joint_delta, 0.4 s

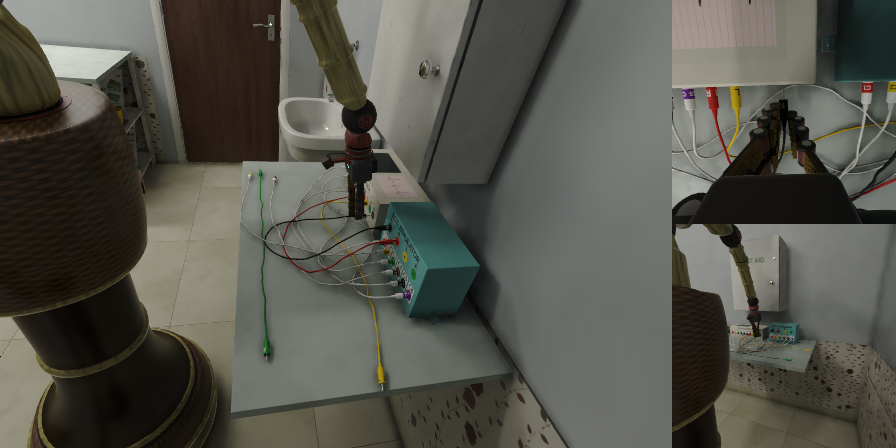R joints 12 53 29 68 -2 22 8, 710 -149 65, 13 -4 -99, -32 -95 0, 10. Torso joints 381. Base. Camera 207 -769 604, 46 66 -60, 86 -50 11

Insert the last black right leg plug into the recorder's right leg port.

R501512491484501512499490 B500500500
